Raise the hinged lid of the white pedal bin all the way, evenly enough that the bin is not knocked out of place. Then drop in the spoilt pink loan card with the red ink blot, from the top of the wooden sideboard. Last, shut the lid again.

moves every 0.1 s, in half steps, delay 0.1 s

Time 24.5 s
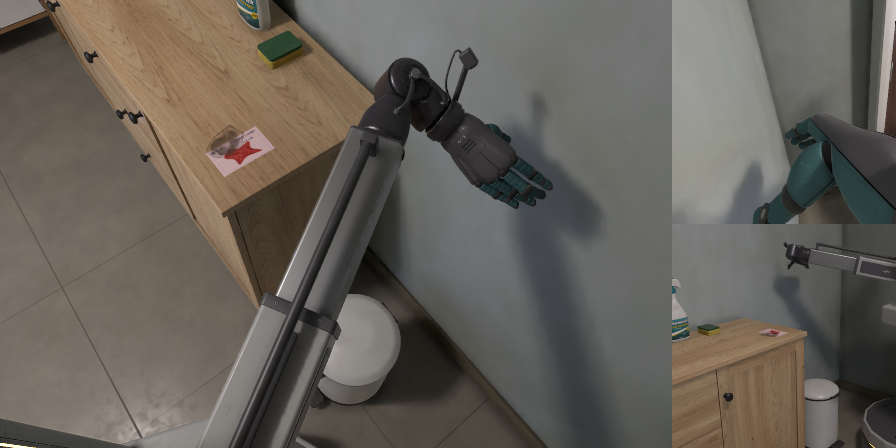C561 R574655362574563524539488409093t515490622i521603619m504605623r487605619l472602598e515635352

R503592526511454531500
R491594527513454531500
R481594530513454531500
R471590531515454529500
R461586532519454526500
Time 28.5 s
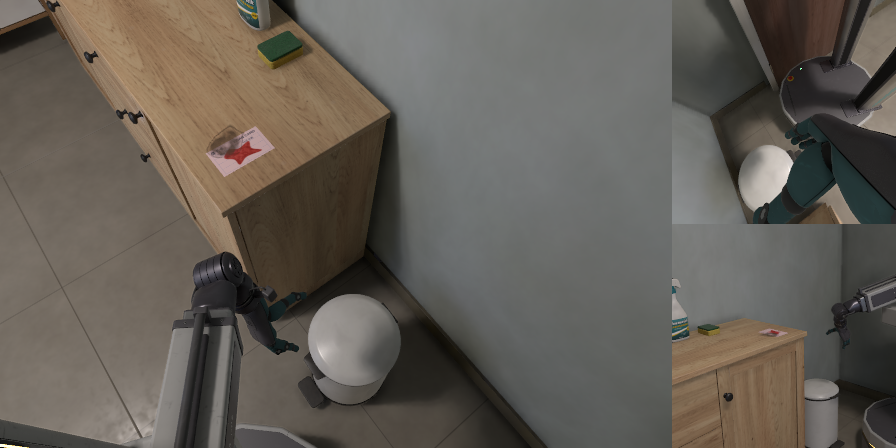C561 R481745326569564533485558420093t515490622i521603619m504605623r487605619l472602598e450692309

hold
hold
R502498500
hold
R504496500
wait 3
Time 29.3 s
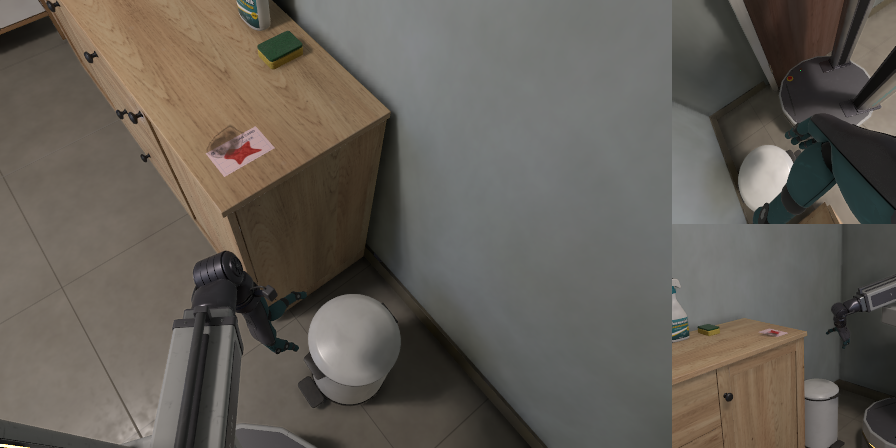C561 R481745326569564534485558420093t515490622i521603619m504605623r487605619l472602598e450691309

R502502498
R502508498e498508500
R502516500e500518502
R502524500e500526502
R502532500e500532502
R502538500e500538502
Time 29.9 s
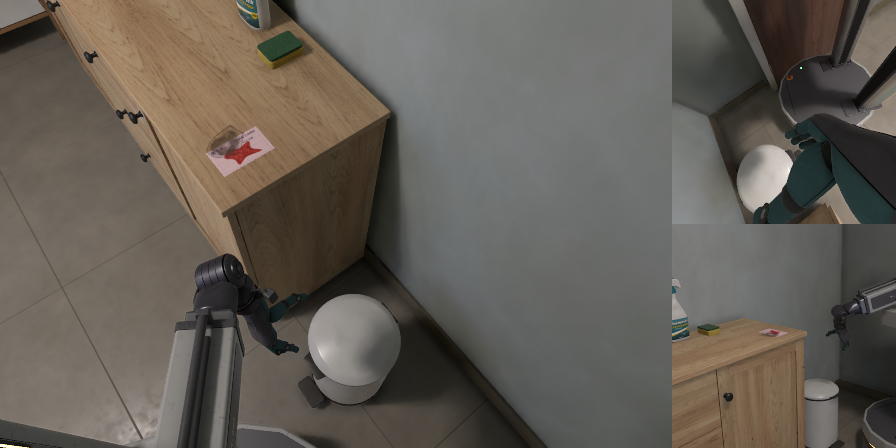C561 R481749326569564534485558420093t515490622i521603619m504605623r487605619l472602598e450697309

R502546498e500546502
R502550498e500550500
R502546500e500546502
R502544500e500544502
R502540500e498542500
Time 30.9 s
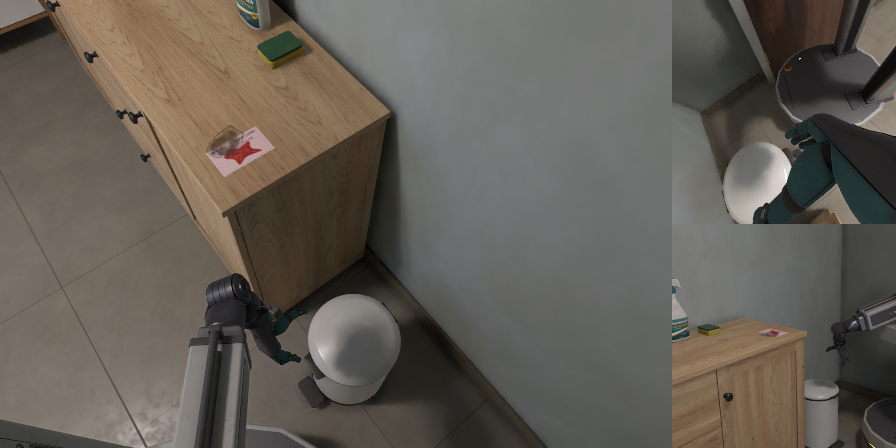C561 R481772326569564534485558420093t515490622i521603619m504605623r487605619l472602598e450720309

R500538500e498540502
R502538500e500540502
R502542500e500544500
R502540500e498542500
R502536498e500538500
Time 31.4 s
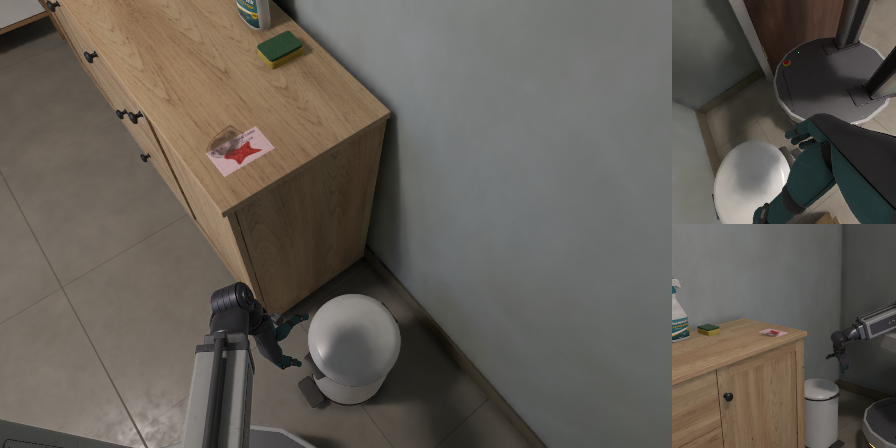C561 R481784326569564534485558420093t515490622i521603619m504605623r487605619l472602598e450731309

R502542498e500544500
R502546500e500546502
R502542500e498544502
R502540500e500542500
R500538500e498540500
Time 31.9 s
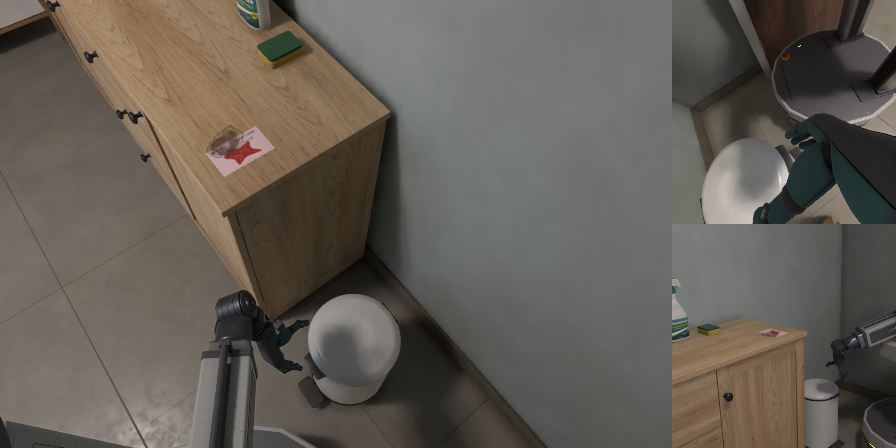C561 R481794326569564534485558420093t515490622i521603619m504605623r487605619l472602598e450740309

R500536500e498538502
R502540498e500542500
R502542498e500544500
R502544500e500546500
R502544500e500544502
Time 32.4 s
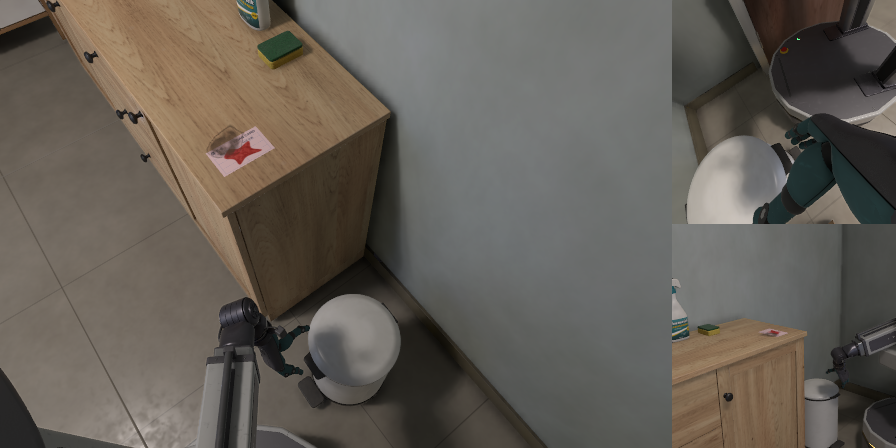C561 R481806326569564534485558420093t515490622i521603619m504605623r487605619l472602598e450754309

R502542500e500542502
R500538500e498540500
R500536500e498538500
R502532498e500534500
R502524498e500528500
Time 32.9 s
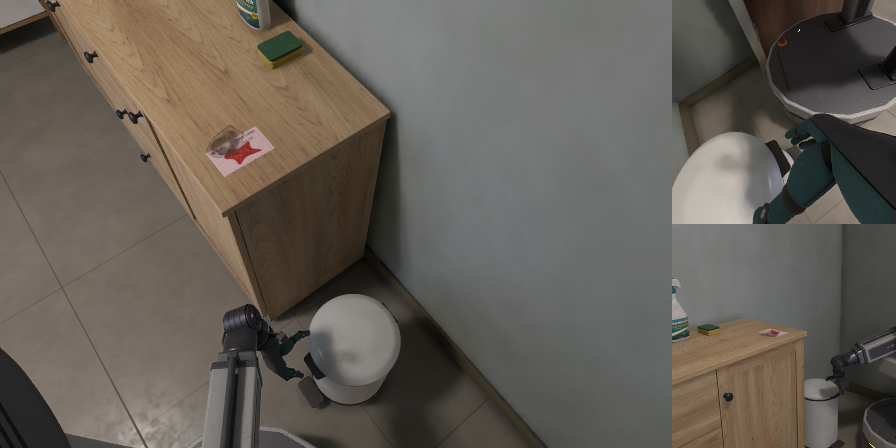C561 R481817326569564534485558420093t515490622i521603619m504605623r487605619l472602598e450764309

R500514500
R500506500
hold
hold
hold
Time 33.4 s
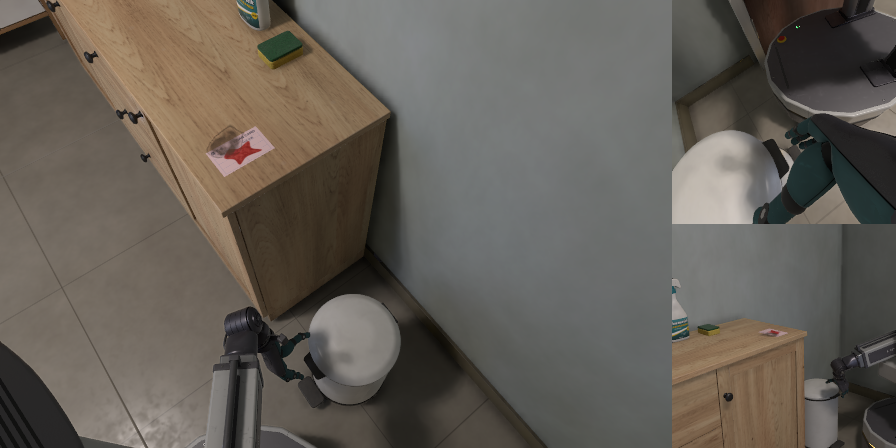C561 R481819326569564534485558420093t515490622i521603619m504605623r487605619l472602598e450766309

R506520499506508499500
R510540499510514501500
R512556501514518500500
R512562501518522500500
R515554504516520500500
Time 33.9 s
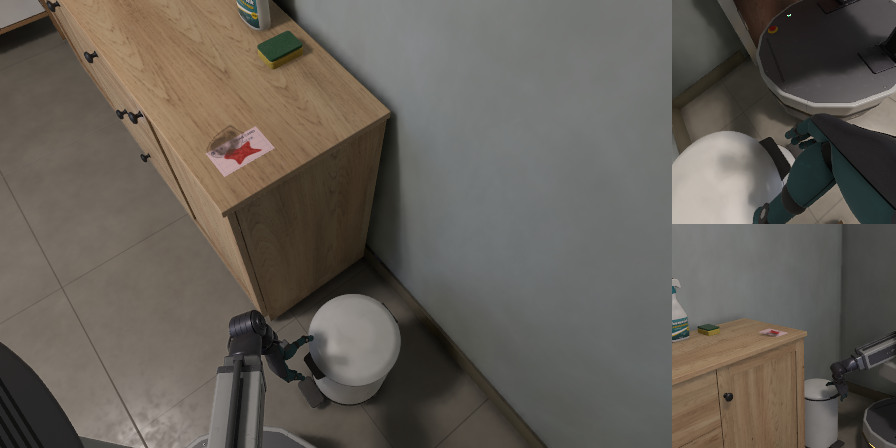C561 R483827326572562532479563425093t515490622i521603619m504605623r487605619l472602598e452772309

R517540508512514501500
R521524512
R526510517502502500500
R526498517
R524490516
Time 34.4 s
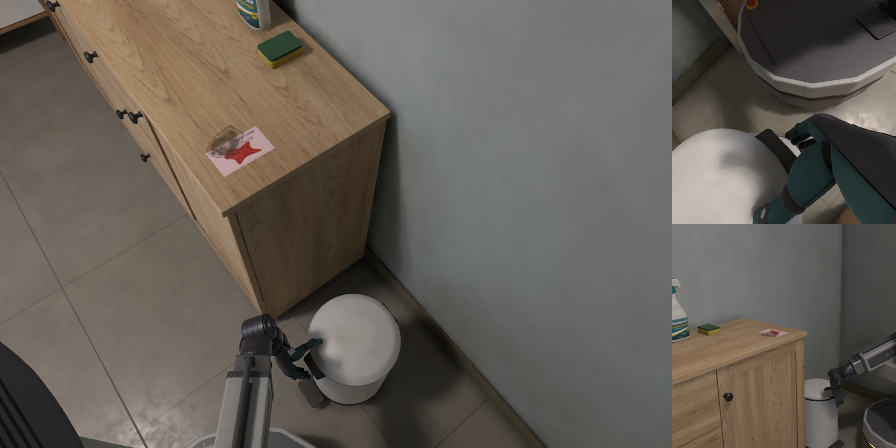C561 R488836329576558529471570434093t515490622i521603619m504605623r487605619l472602598e457780313

R515474510
R507458505
R506446503
R511440505
R515434510i500498501
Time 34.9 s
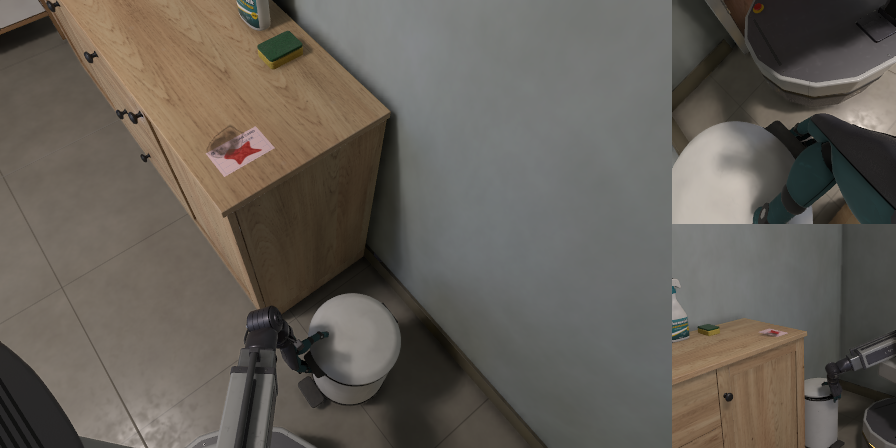C561 R491826331576559529471570434093t515490622i521605618m504605623r487605619l472602598e459770314

R520428514498498500500
R522420520494496499500i500497501
R525414523488492497500i500496502
R529412529485488496500i500495502
R534412535483486496500
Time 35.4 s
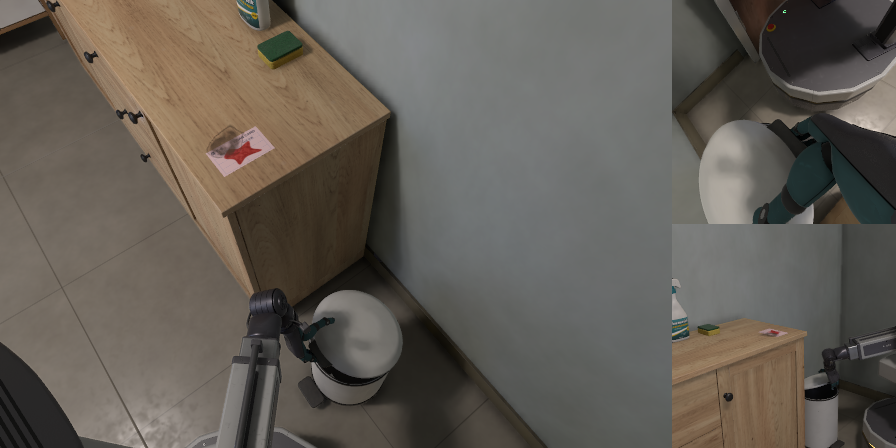C561 R496806335574561528474565429093t515490622i521605618m504605623r487605619l472602598e463754320

R541416540483488496500
R545420543483488494500i500497501
R549428545483486494500
R556432548483486496500
R560438552483486496500i500499500
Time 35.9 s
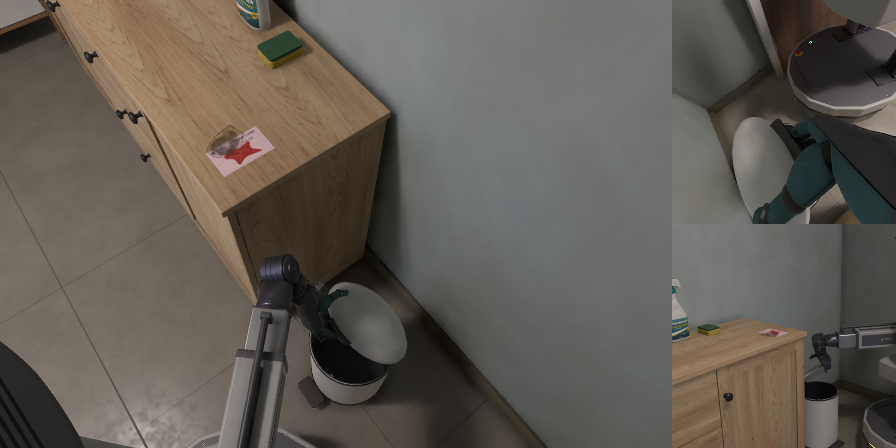C561 R508785346573563528486554417093t515490622i521602620m504605623r487605619l472602598e471739334

R562446554483486496500
R564454555485488496500i500499500
R569460557485488496500i500499500
R571468557485486496500i500499500
R570476555485486496500
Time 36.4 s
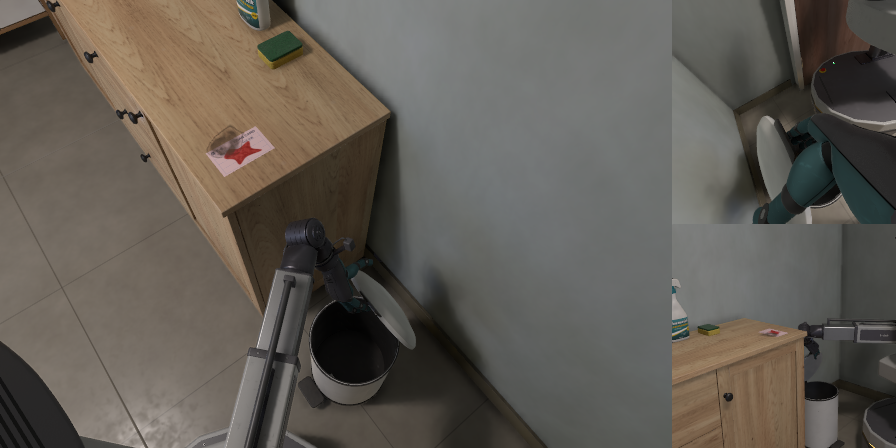C561 R523772359571565527496542409093t515490622i521603619m504605623r487605619l472602598e481732348

R562486550488488497500
R555492542490490497500
R544496533492490497500i501499500
R535500526494492497500i501500500
R531502523496494498500i500501500
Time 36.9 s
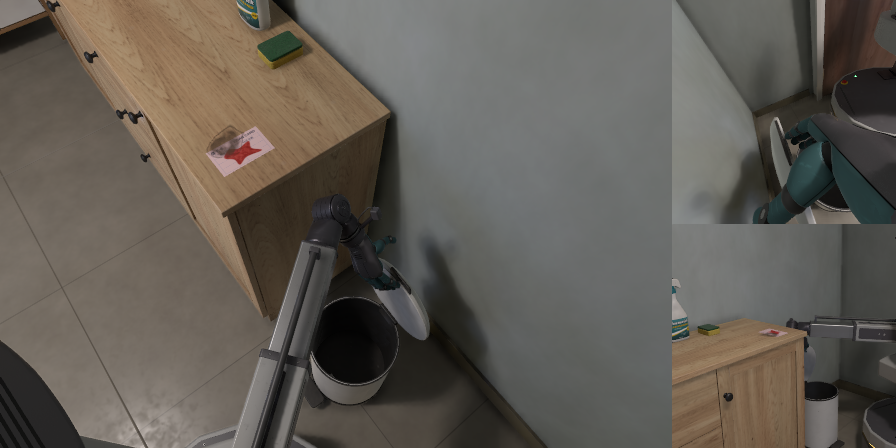C561 R538769372570566526507531405093t515490622i521602619m504605623r487605619l472602598e493731361

R530502521496496498500
R528502519494496499500
R524502518496494498500
R515502512498496500500
R509502505
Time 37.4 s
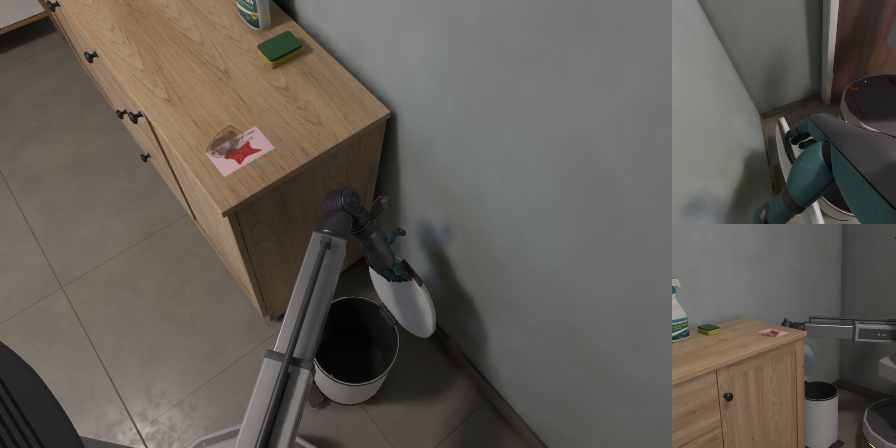C561 R546769378570567526512525404093t515490622i520606618m504606623r487605619l472602598e499733368

Ri501496502
Ri501495502
R502498500502496500500t500502500i501494502m500497500r500498500l500499501
R493486493500490500500t500506500i501492503m500494500r500495500l500497502
R480468486498480502500t500509500i501490503m500491500r500492500l500494503
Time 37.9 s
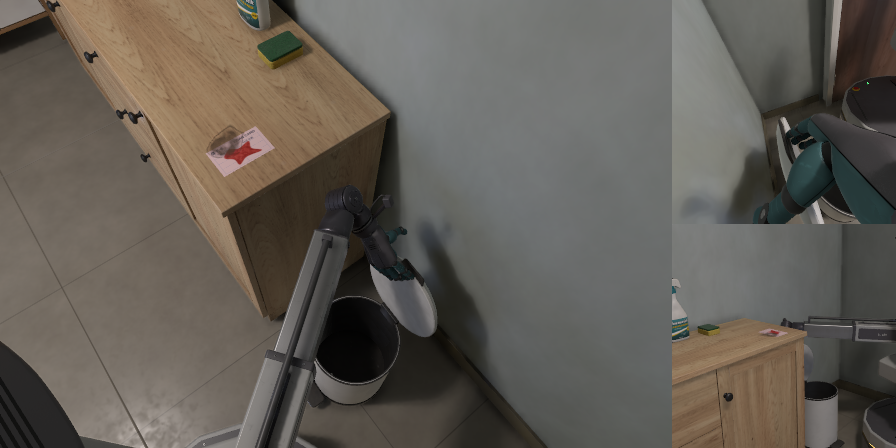C561 R545768377569567527514525404093t515492622i520605618m503604622r488603620l472600599e498732366

R466440482494466501500t500510500i501488504m501489501r500490500l500493504
R454420481490456499500t500510500m501488500r500490500l501492504
R444406486485450496500t500511500i500494502m500489500r500489500l501493503
R441400494485448490500t500511500i500494501m500489500r500490500l500493503
R440398503482448486500i500492501m500495500r500496500l500496501
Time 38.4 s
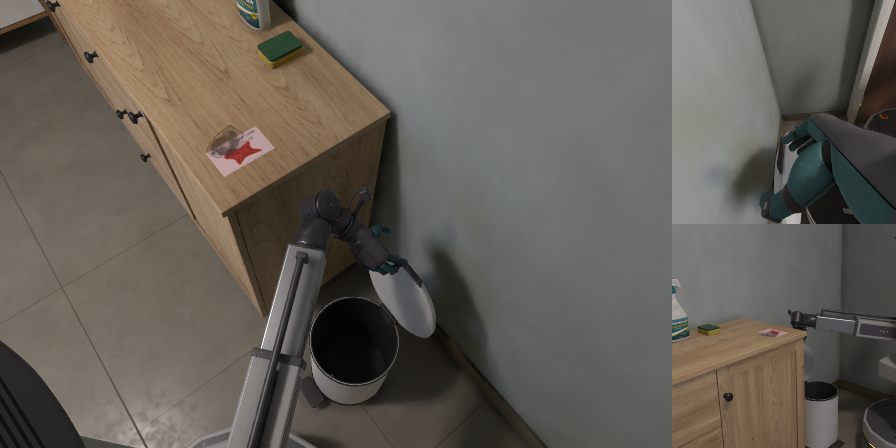C561 R532747375556570545550514415066t515509622i521591622m504587623r488587620l472589604e483716351

R439398509482450482500t500499500i500498500m500501500r500497500l500496501
R437398515482452478500t500506500i500495501m500497500r500498500l500497501
R433398517479454476500t500495500i500498500m500498500r500499500l500499500
R430400522479456474500t500499500i500495500m500497500r500499500l500499500
R426404524479456472500t500500499i500498500
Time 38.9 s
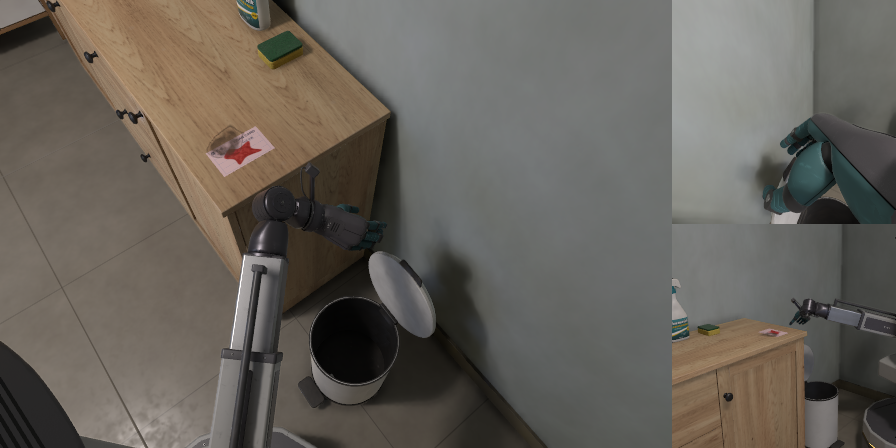C561 R516723378548570553580490441058t515511622i521585623m504583623r488584620l472585605e469703343

R423408529479458470500t500503500
R419412531476458468500t500512498i500497500m500496499
R413418532476458468500t501523496i500490500m500493499
R409424530476460468500t500498500i500500499m500501500l500503499
R405434532476462468500i500503500l500500501
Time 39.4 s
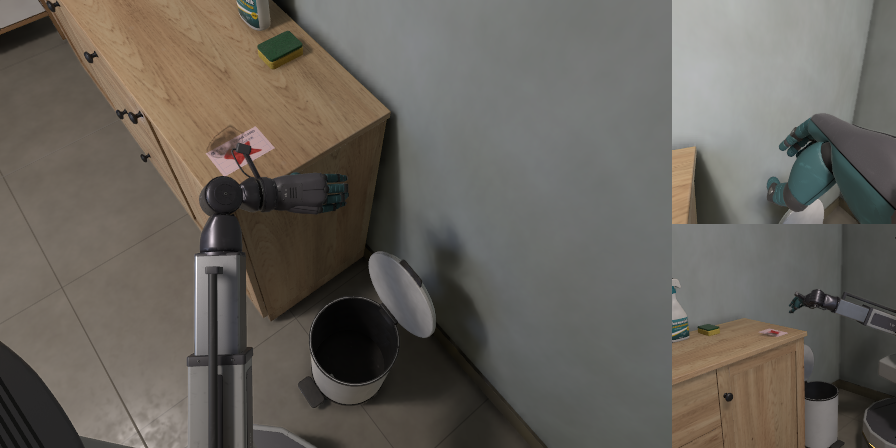C561 R491698387547569555587454484037t516526620i521577623m504578622r488584620l472585605e447688338

R401442533476462468500
R395450534476460468500i500502500
R391458534476460468500
R387470532476460468500
R387482530476460468500
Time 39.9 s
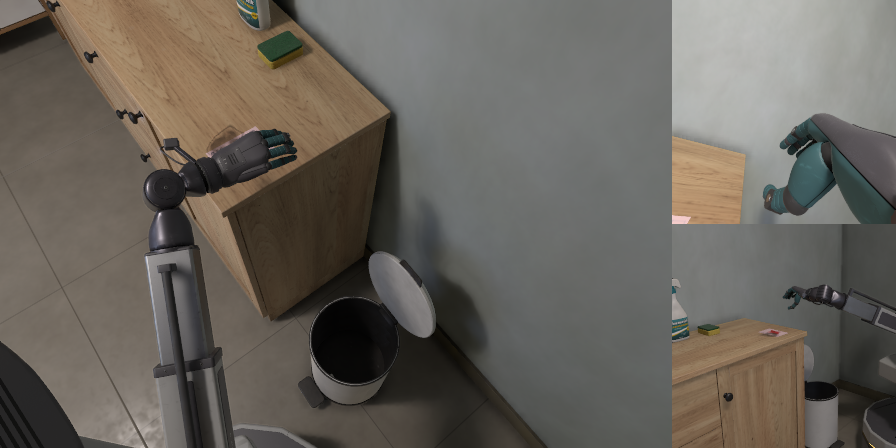C561 R463685396548568556568431526055t515513622i521582623m504583623r488584620l472584606e428682336

R390492528479462472500
R400500525481466476500
R423504516486474481500
R451506509493482489500
R476504505498490496500
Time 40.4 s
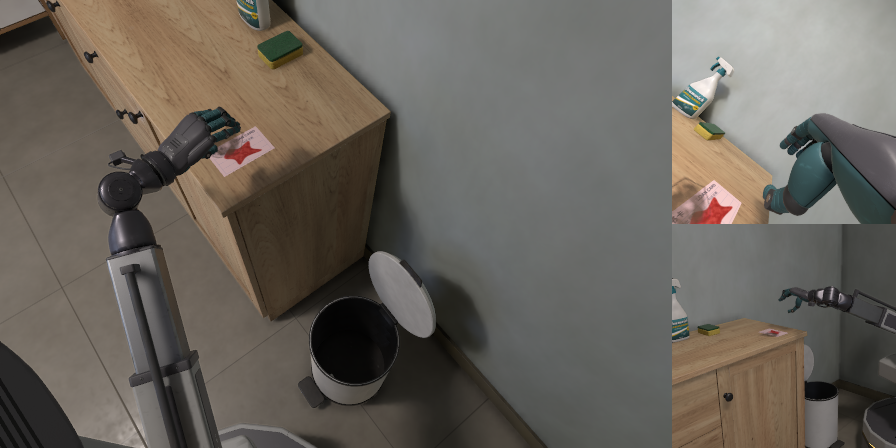C561 R440685402547567558543426551055t515513622i521582623m504583623r488584620l472584606e415683335

hold
hold
R502498500500500500500
R504500502
R513506513
R525512525498502502500
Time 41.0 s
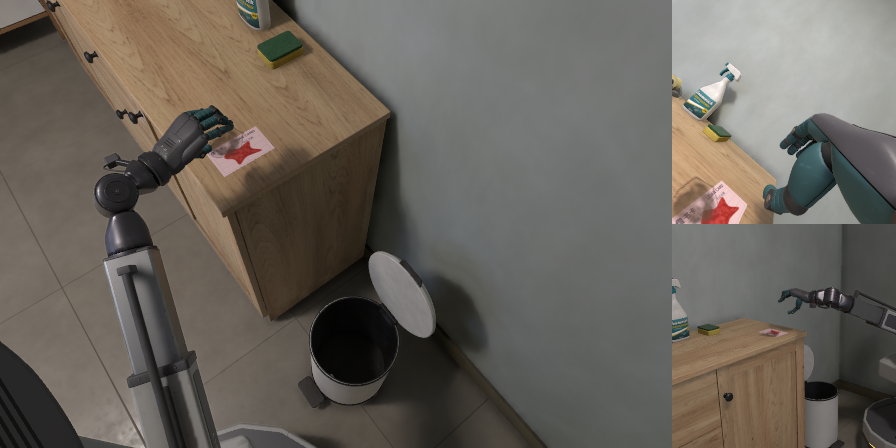C561 R439685403547567558541426552055t515513622i521582623m504583623r488584620l472584606e416683336

R539522542
R550530557498502502500
R559534566
R562534568500504502500
R562536570500504502500
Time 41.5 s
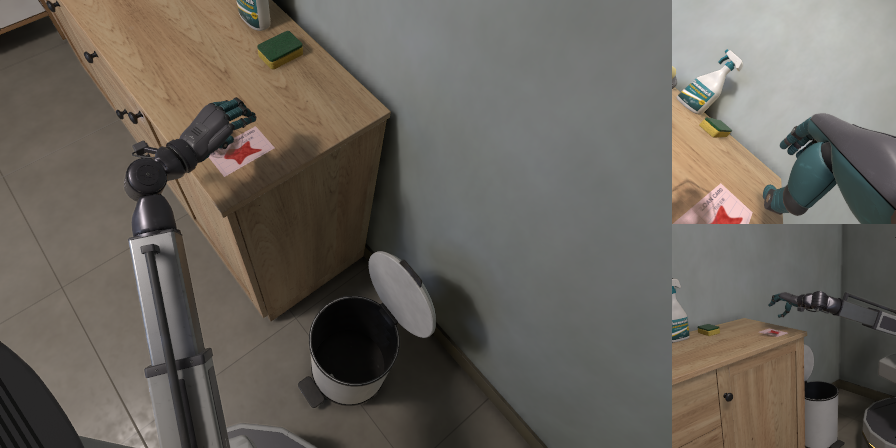C561 R451693417547568556543427553055t515513622i521582623m504583623r488584620l472584606e426689351

R560534570498504500500
R557534564
R552534557500502502500
R539536540500502502500
R527536525
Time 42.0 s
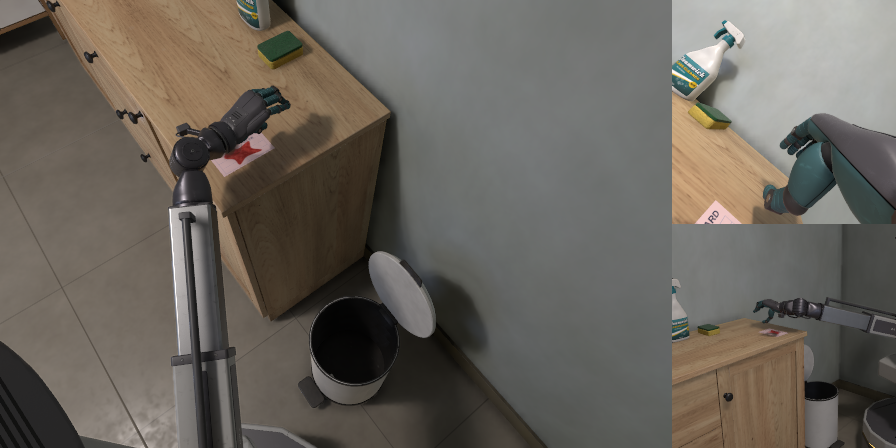C561 R466703434548569554546428552055t515513622i521582623m504583623r488583620l472584606e436696367

R513532513
R508526503
R504520500
R504516500
R502510500
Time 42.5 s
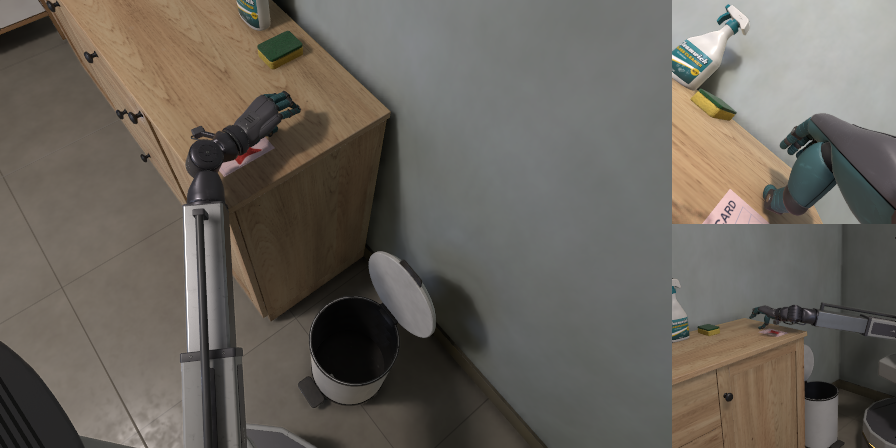C561 R468710436548569554546428552053t515515621i521582623m504583623r488583620l472584606e438702368

hold
Rt499494501
Rt500492501
Rt500491502
R498500496t500490502
R491498489t500489501
R484498484t500488501
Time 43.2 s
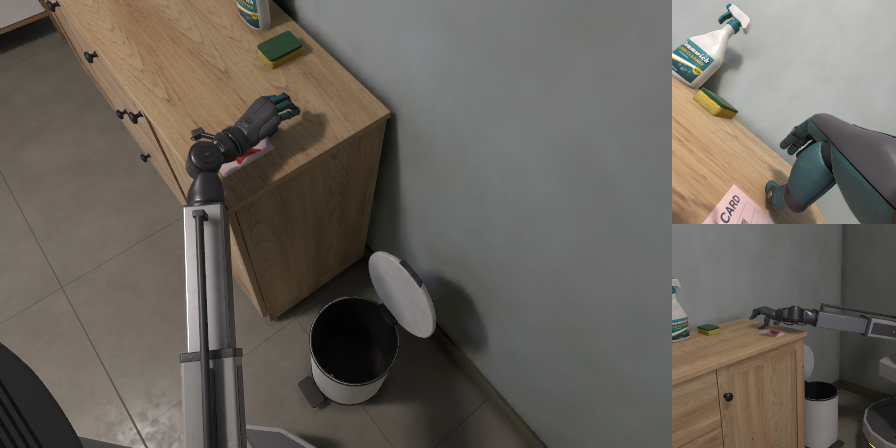C561 R467710436548570554546428552050t515518622i521582623m504583623r488583620l472584606e437702367

R480498480t500487500
R473500477t500488500
R469502475t500488500
R467502471t500488500
R467502471
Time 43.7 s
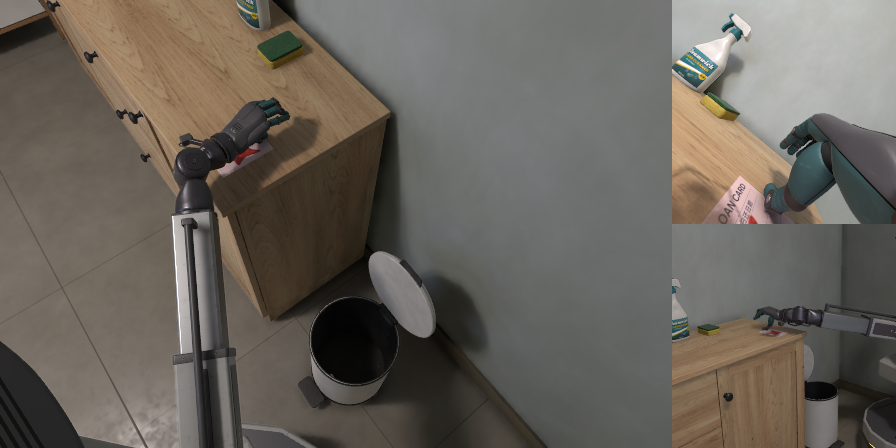C561 R461710430548569554546428552053t515514622i521582623m504583623r488583620l472584606e431702362

R465502470
R465504470t500490500
R465504470t500491499
R467502471t500491499
R471502475t500491499
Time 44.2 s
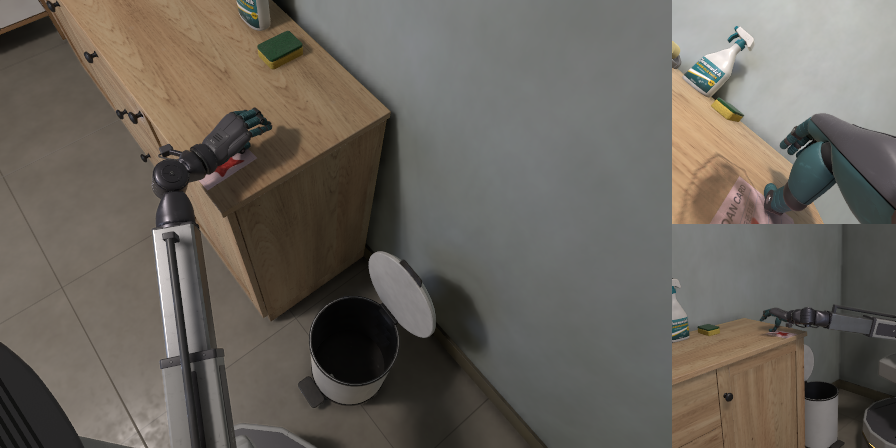C561 R451710423548569554546428552053t515514621i521582623m504583623r488583620l472584606e423702355

R478502480t500491499
R489502489t500490499
Rt500488499
R500500498
Rt500488499
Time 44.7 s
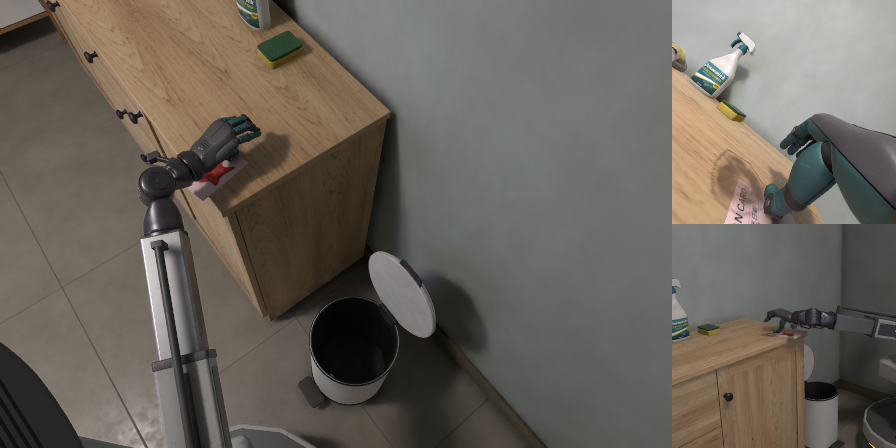C561 R447710420548570554546428552055t515512619i521582623m504583623r488583620l472584606e420702353

Rt500488499
Rt500488500
Rt500487500
Rt500489500
Rt500487500
Rt500489500
Rt500487500
Rt500489500
Rt500487500
Rt500489500
Rt500487500
Rt500489500
Rt500487500
Rt500489499
Rt500487500
Rt500489500
Rt500487500
Rt500489499
Rt500487500
Rt500489500
Rt499487500
Rt500489499
Rt499487500
Rt500489500
Rt499487500
Rt500489499
Rt500487500
Rt500489500
Rt499487500
Rt500489499
Rt499487500
Rt500489500
Rt499487500
Rt500489499
Rt500487500
Rt500489500
Rt499487500
Rt500489499
Rt499487500
Rt500489500
Rt499487500
Rt500489499
Rt500487500
Rt500489500
Rt499487500
Rt500489499
Rt499487500
Rt500489500
Rt499487500
Rt500489499
Rt500487500
Rt500489499
Rt499487500
Rt500489500
Rt499487500
Rt500489499
Rt500487500
Rt500489500
Rt499487500
Rt500490499
Rt499487500
Rt500489500
Rt499487500
Rt500489499
Rt500487500
Rt500490499
Rt499487500
Rt500490500
Rt499487500
Rt500490499
Rt500487500
Rt500489500
Rt500487500
Rt500490499
Rt499487500
Rt500490500
Rt499487500
Rt500490499
Rt500487500
Rt500490499
Rt500487500
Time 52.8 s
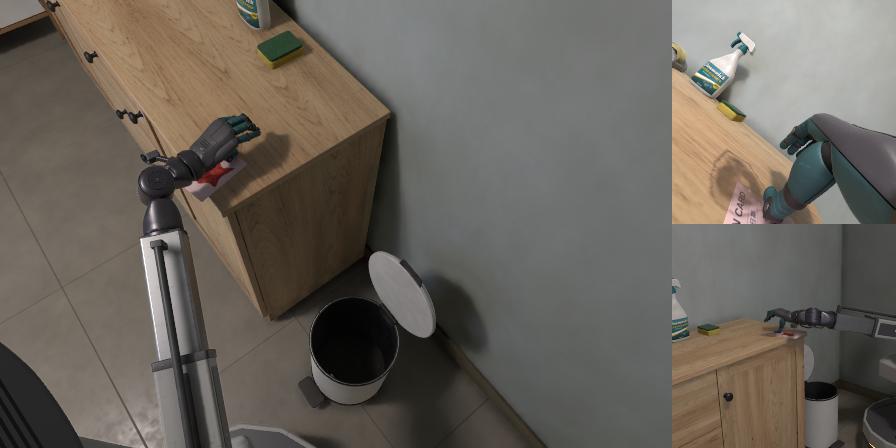C561 R447710420548570554546428552058t515510619i521582623m504583623r488583620l472584606e420701353

Rt500490500
Rt499487500
Rt500490499
Rt499487500
Rt500490500
Rt499487500
Rt500490499
Rt500487500
Rt500490499
Rt499487500
Rt500490500
Rt499487500
Rt500490499
Rt500487500
Rt500490499
Rt499487500
Rt500490500
Rt499485501i500498500m500499500r500499500l500499500
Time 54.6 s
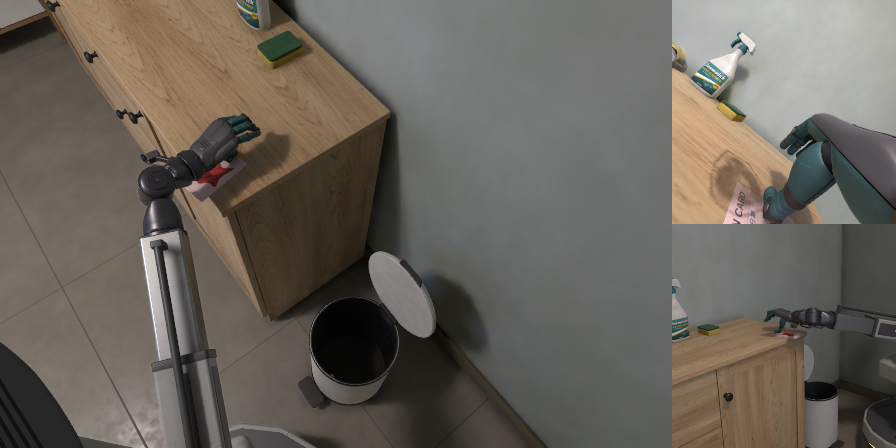C561 R447710420548570554546428552058t515510619i521582623m504583623r488583620l472584606e420701353

R500492498502498500500t500493503i500495500m500495500r500496500l500495501
R498480496502494500500t500498503i500492500m500492500r500492500l500492502
R489472489502486498500t500504501i500490500m500490500r500490500l500492501
R480468480504480498500i500495500m500495500l500492501
R470478467506476497500t500508500i500495500m500495500r500495500l500497500
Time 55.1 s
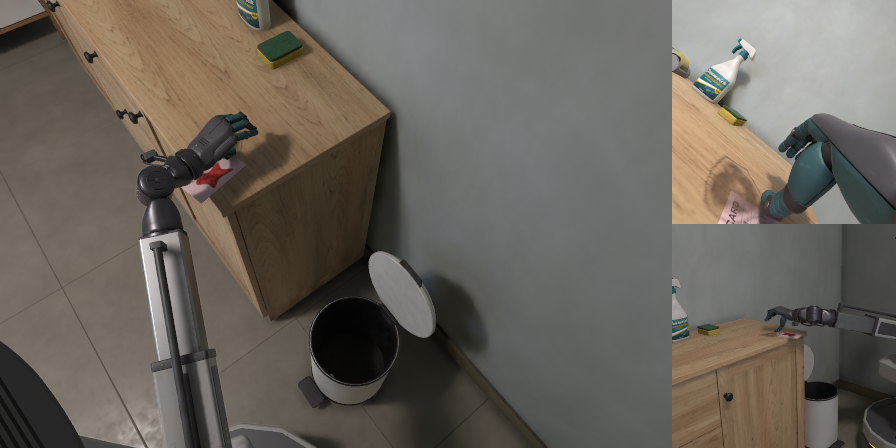C561 R445705419544569557542427555049t515510622i521573623m504573623r488574620l472575607e421698348

R461490456506472497500t500509500i500497500m500496500r500496500l500497500
R454496447506468497500t500510500
R450498443508466497500t500510500
R449500441508468497500t501507498i500495499m500497499
R451504441506470497500t500501500i500499500m499500500
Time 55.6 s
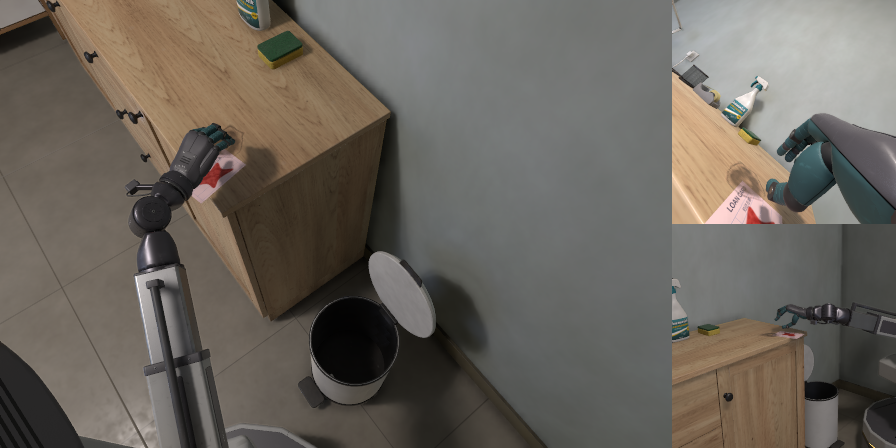C561 R432703406529564572524423559031t515523622i521569623m504569623r488570620l472571607e422701328

R451510439506472499500t500501500i500501500m500501500
R451516435508476499500t500506499i500499500m500499500
R462520444510482499500t501517496i500492499m500496499
R473524459512488499500t500500501i500501500m500501500
R487534471518494498500
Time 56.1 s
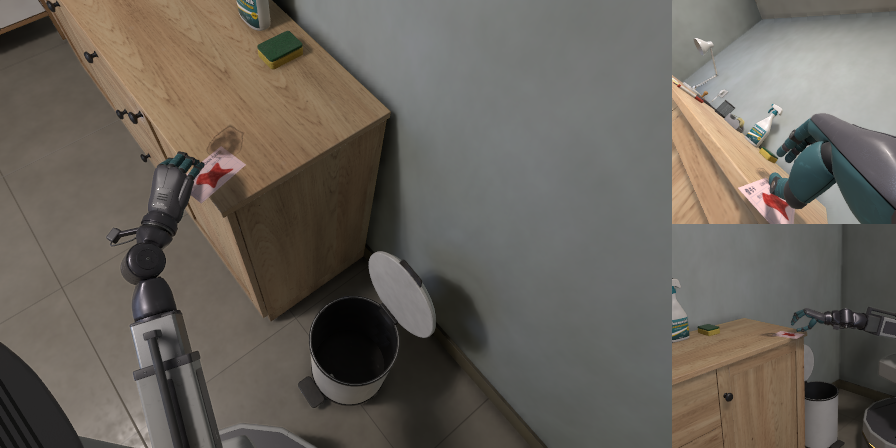C561 R420706392515558580510419557020t515531620i521565622m504567622r488570620l472571607e422707313

R491542477526498497500m500503501
R496536484524500497500
R501526494516502498500t500499500
R513516507510504499500
R520506518504508500500
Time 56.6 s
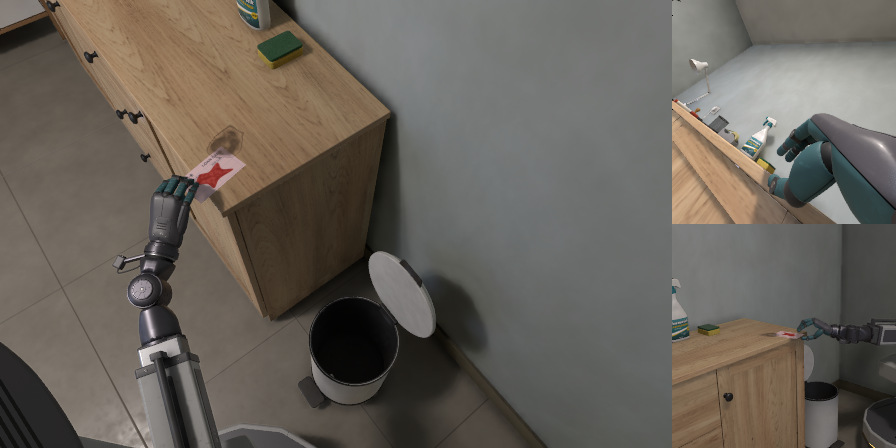C561 R417715388515542590507409541028t515526622i521569623m504569623r488570620l472571607e421724308

R524502521500508500500
R522500520500508500500
R515500512
hold
hold
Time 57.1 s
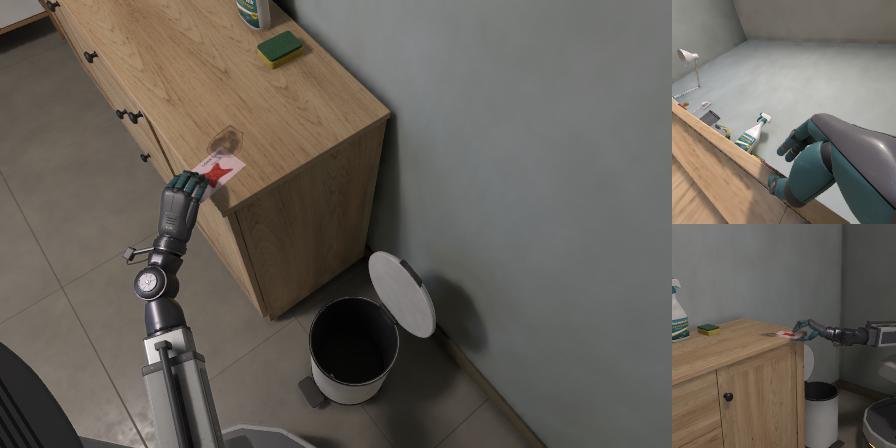C561 R422716392520541589509409540028t515526622i521569623m504569623r488570620l472571607e422725312

hold
Rt501512500i501493500m500492501
Rt504525495i500486497m500487497
Ri500484496m500486496
Ri499485495m501485493
Rt501509496i499485494m501487494
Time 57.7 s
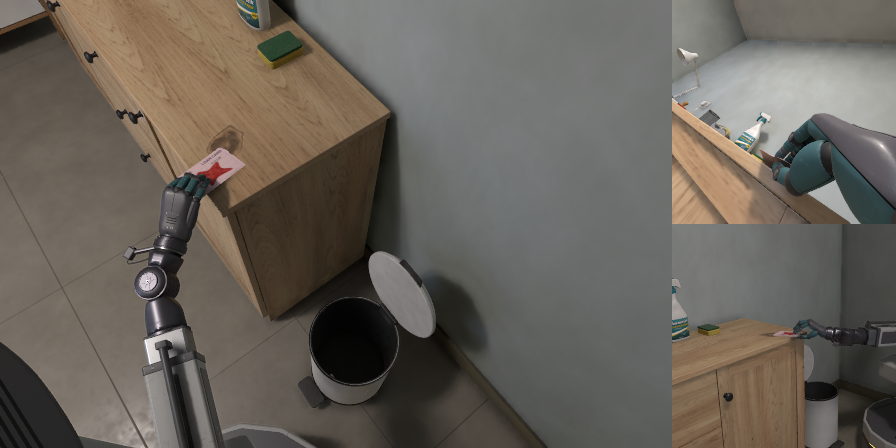C561 R422716392520541589509409540000t518545620i521557621m504558621r488570620l472571607e422725313

Rt501514493i499485493m501487492
Rt502520489i499485493m501486491
Rt502525485i498485493m501486490
Rt502530481
Rt502533478m501486490
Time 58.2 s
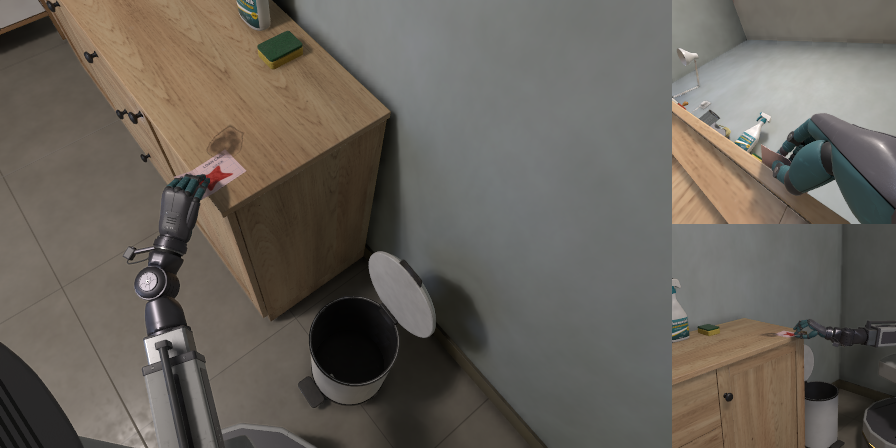C561 R422716392520541589509409540000t519544620i521555620m504550618r488570620l472571607e422725313

hold
hold
R506480495
R509458491502500502500
R513438489506500499500
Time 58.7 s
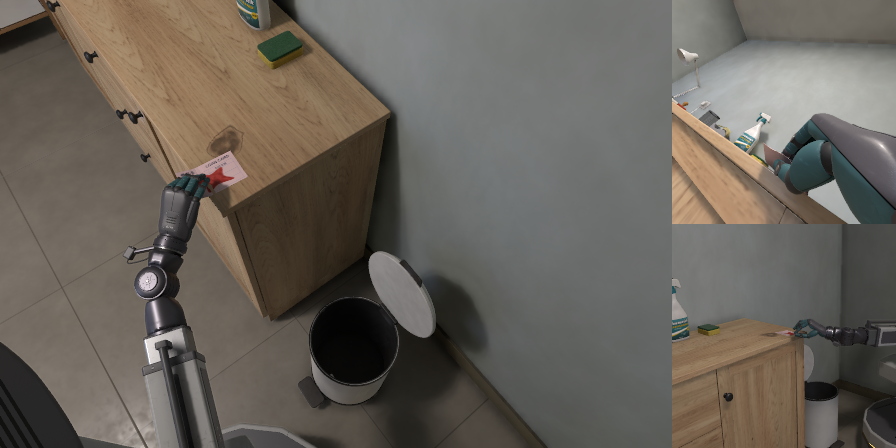C561 R422713392520541589509409540000t518547619i517557620m505549617r488570620l472571607e423722312

R517430486506502499500
R532434478509510505500
R551444472513518513500
R567460471516524518500
R579474471517526522500
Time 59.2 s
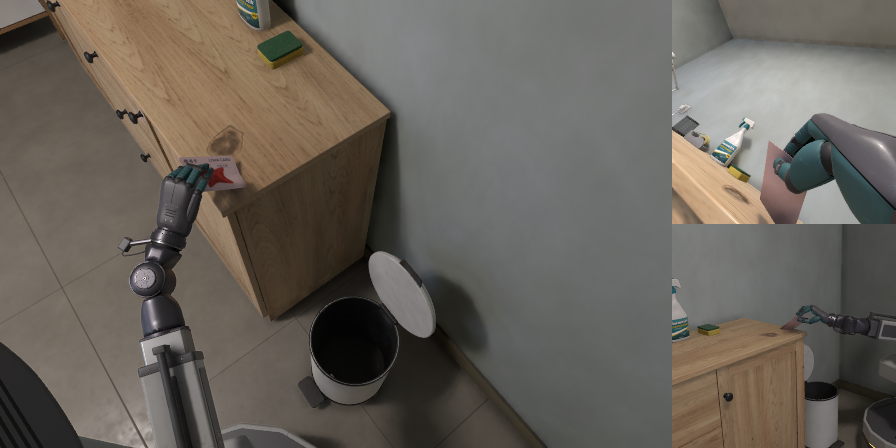C561 R429698387525536590515407533000t519547619i517557620m505549617r488570620l472571607e425713309

R595494470515530531500
R609516468516534536500
R612542472514534539500
R608560474510534539500
R600576477508532537500
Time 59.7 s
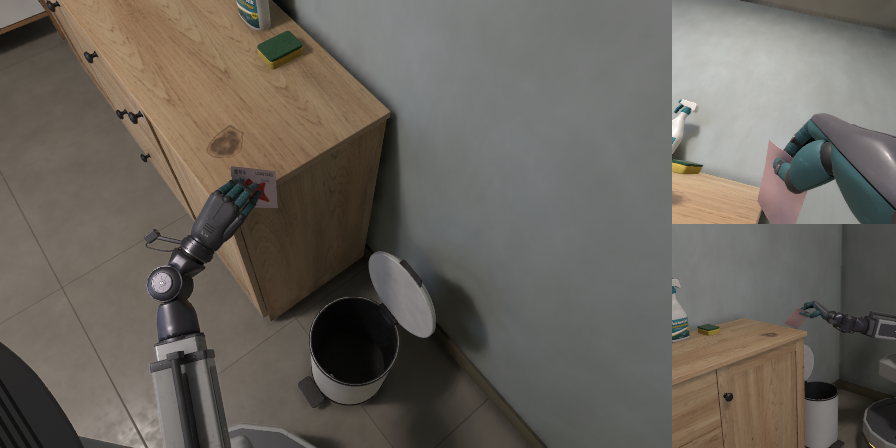C561 R458701379540533586550414509000t519547619i517557620m505549617r488570620l472571607e434717308

R594584480508530535500
R588592480506528534500
R582598479506526534500
R576600476506526534500
R572602474503526532500
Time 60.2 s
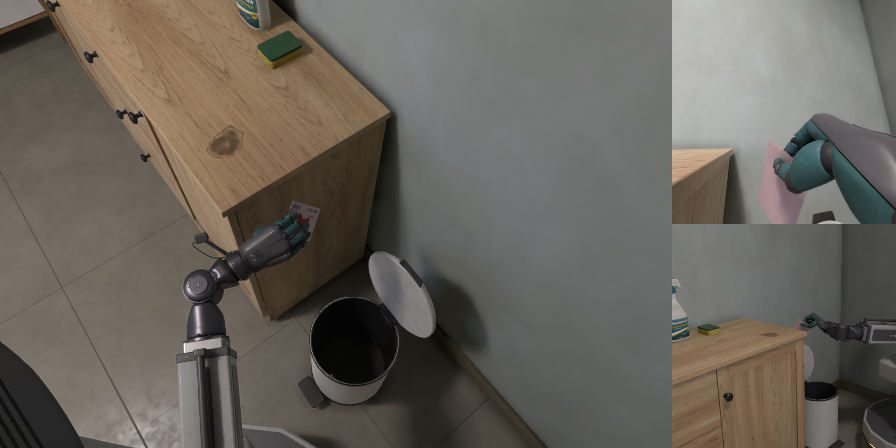C561 R481725373548541577574434488000t519547619i517557620m505549617r488570620l472571607e443730311

R569606472503526530500
R565608471505526530500
R561608469505524528500
R557610466503524528500
R552610462503524528500
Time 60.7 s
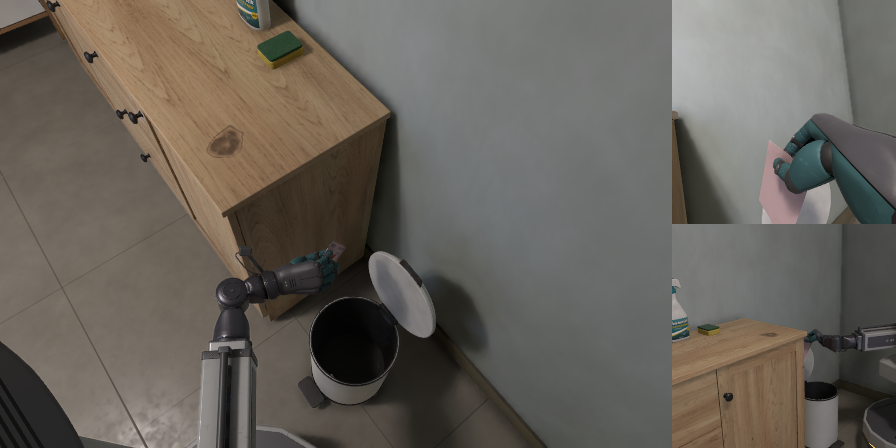C561 R497751366552549570583454469000t519547619i517557620m505549617r488570620l472571607e450742312

R548610463505524528500
R544610459507524525500
R540610457507524525500
R535610456507524525500
R531614456507522527500
